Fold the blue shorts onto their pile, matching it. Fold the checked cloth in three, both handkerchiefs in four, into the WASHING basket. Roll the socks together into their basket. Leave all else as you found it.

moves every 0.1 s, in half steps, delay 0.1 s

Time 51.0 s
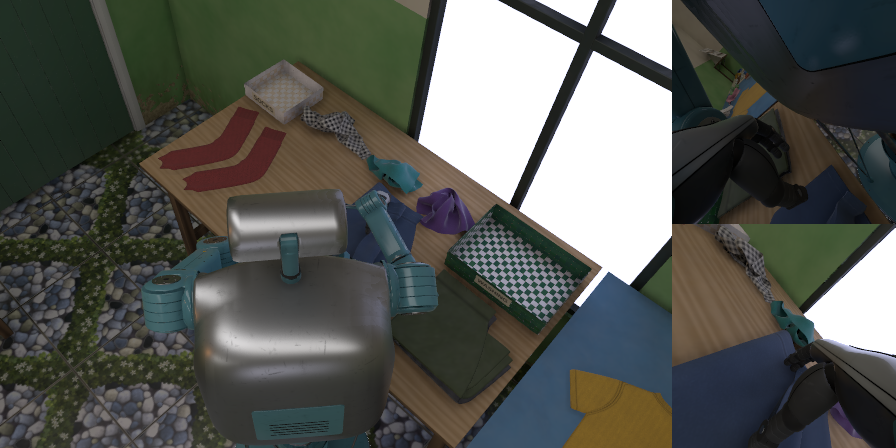C555 R540878527501600501545498589096t516488623i521606624m504607625e555829437 L520854433500600500421500561055t515488625i522419626m504418626e433812449

R523500478
R524500476500498500500
R526502475500498500500
R524502476500496500500
R524500476
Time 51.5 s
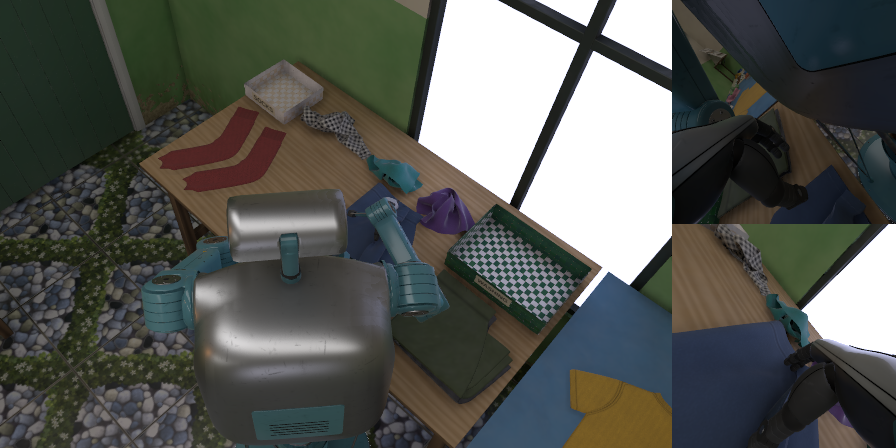C555 R547879520501600502542498591096t516488623i521606624m504607625e563831429 L520854433500600500421500561055t515488625i522419626m504418626e433812449

R519500480
R515500484t499500500
R507500490500498500500
R503500497
hold
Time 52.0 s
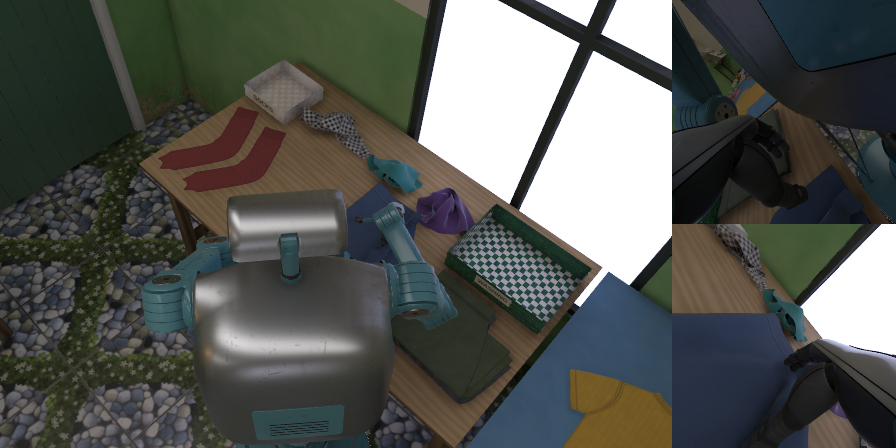C555 R550878517501600502541498591096t515488623i521606624m504607625e566831425 L520854433500600500421500561055t515488625i522419626m504418626e433812449

hold
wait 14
Rt500500499
hold
hold
Rt500501500
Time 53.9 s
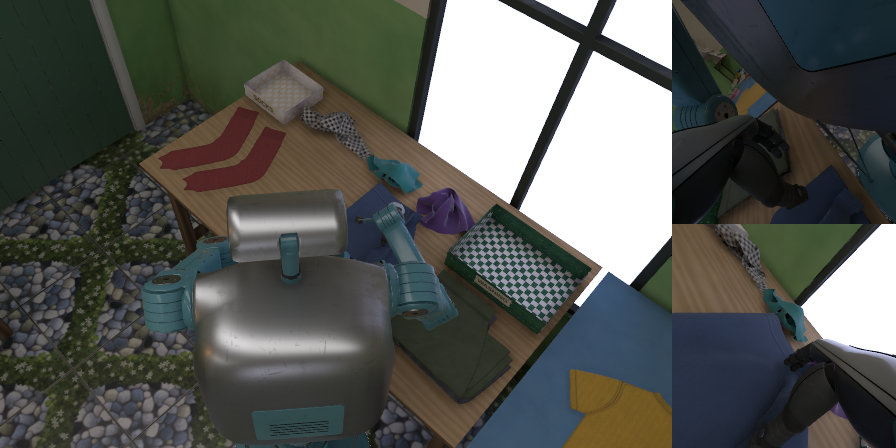C555 R550878517501600502541498591096t515488622i521606624m504607625e566831425 L520854433500600500421500561055t515488625i522419626m504418626e433812449

Rt500500501
hold
hold
hold
R503500497
R506500493
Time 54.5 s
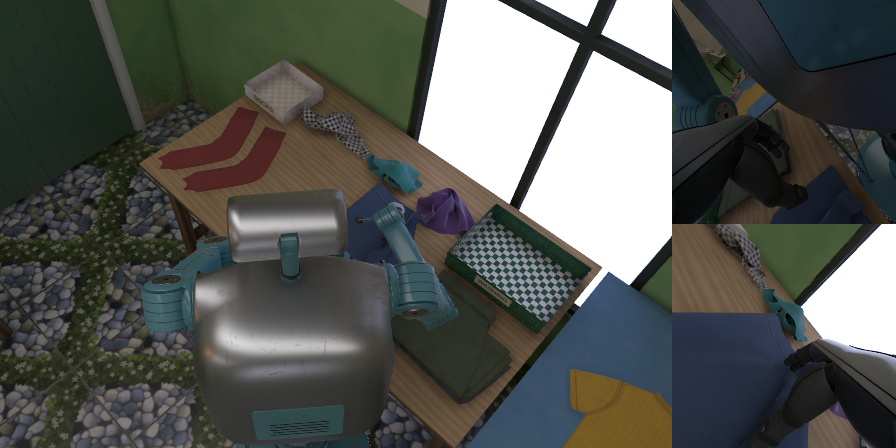C555 R550878517501600502541498591096t515488623i521606624m504607625e566831425 L520854433500600500421500561055t515488625i522419626m504418626e433812449

R509500487
R512500483500498500500
R514500483
R515500480
R514498478502498499500
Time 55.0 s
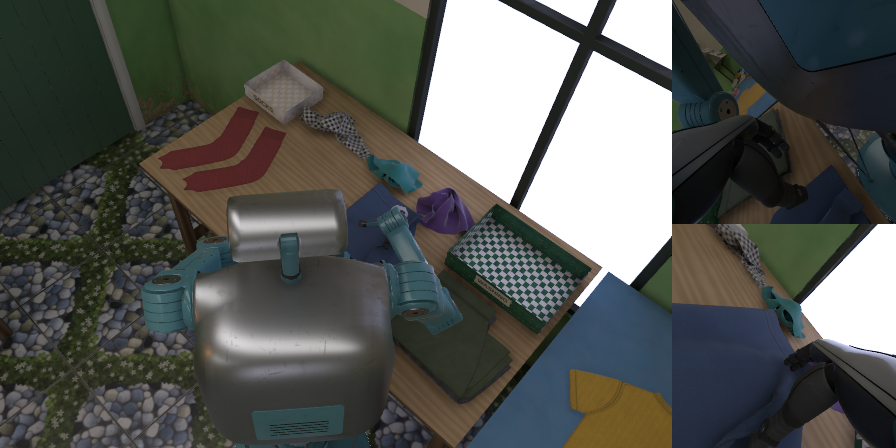C555 R553878513501600502540498591096t515488623i521606624m504607625e570831420 L520854433500600500421500561055t515488625i522419626m504418626e433812449

R516500477
R516500477
R516500477500498500500e524492480
R514500478
R516498477500498500500
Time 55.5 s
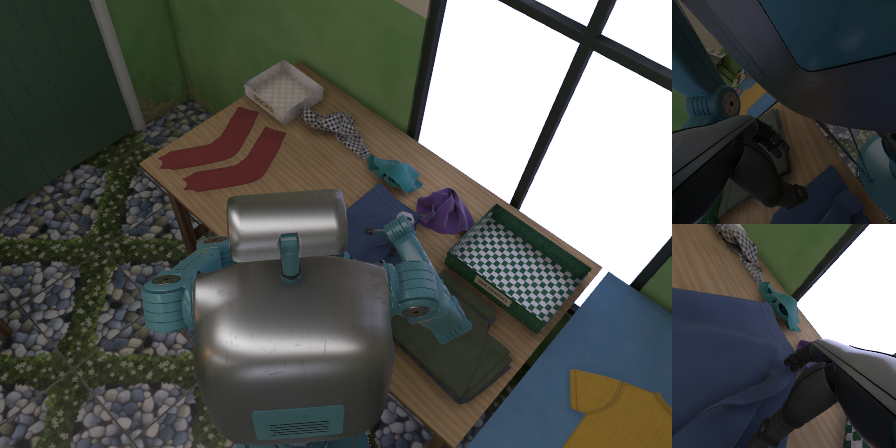C555 R557878507501600503539497592096t515488623i521606624m504607625e575830414 L520854433500600500421500561055t515488625i522419626m504418626e433812449

R515500475500498500500
R517498475502498499500
R517500475
R519500474500498500500
R516498473500498500500
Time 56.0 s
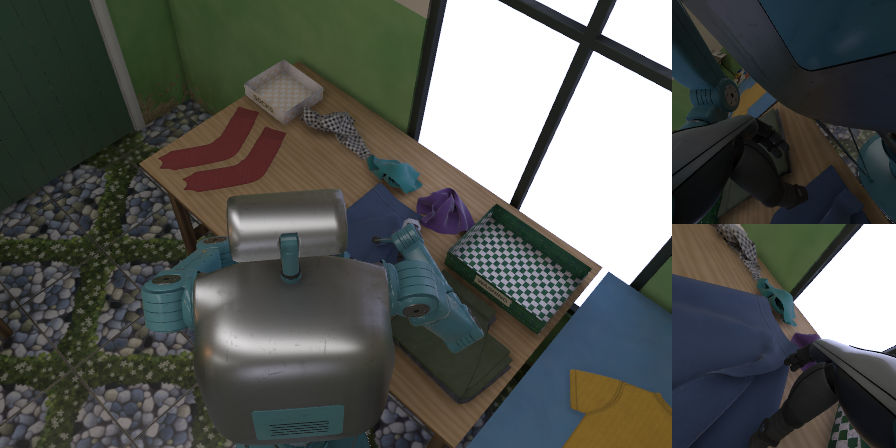C555 R561878500502600504538496593096t515488623i521606624m504607625e580828407 L520854433500600500421500561055t515488625i522419626m504418626e433812449

R516498473
R516498473502498499500
R515498471
R516498473500498500500
R512496474500498500500
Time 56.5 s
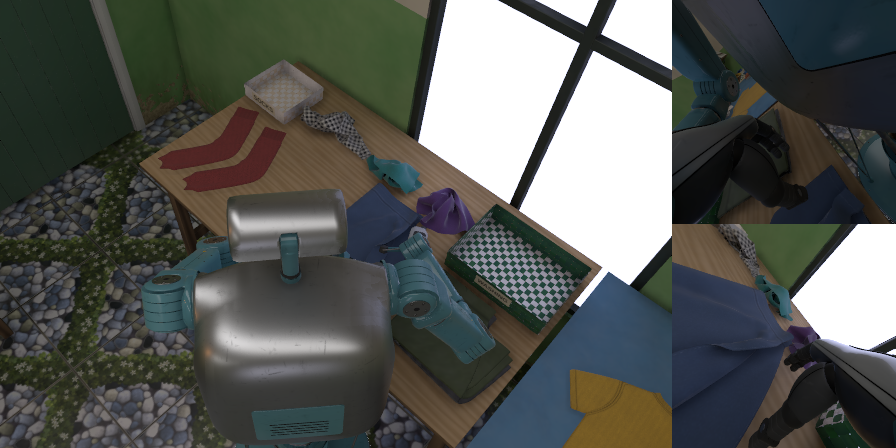C555 R566877493502600505536495593096t515488623i521606624m504607625e585825399 L520854433500600500421500561055t515488625i522419626m504418626e433812449

R512490474500498500500
R511482475500496500500
R510474478500496500500
R509468481500496500500
R504472485
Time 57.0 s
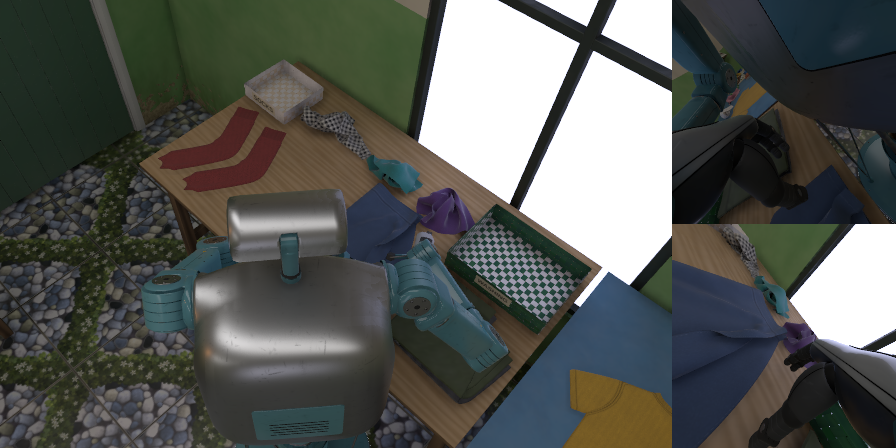C555 R569873487502600505533494594096t515488623i521606624m504607625e590821393 L520854433500600500421500561055t515488625i522419626m504418626e433812449

R503478488500498500500
R501488493
hold
R500500500
hold
Rt500501500i500499500m500499500 L498500501500498500500
R498498505500496500500e509492509 L496498506500496500500
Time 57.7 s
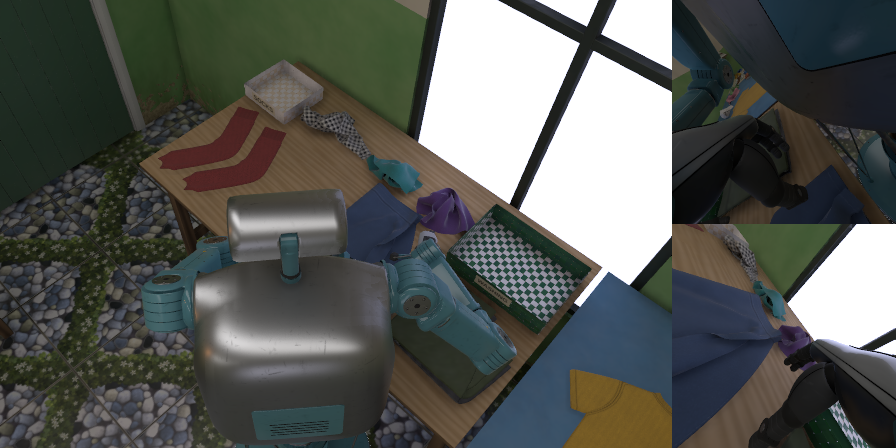C555 R569869485501600505532494595096t515488623i521606624m504607625e592819392 L520854433500600500421500561055t515488625i522419626m504418626e432812449

R493496510500492500500t500502501i500497501m500497500 L491494515500494500500
R491492515500488500500t500502501m500497500 L487492524500492500500e481486515
R489490518500484500500t500504501i500495501 L482490528500490500500e473476523
R487492519502480499500t500505501i500497501m500499500 L480488533500486500500e472480520
R486492522502478499500t500511502i500494501m500498500 L479488536497486499500e470488512
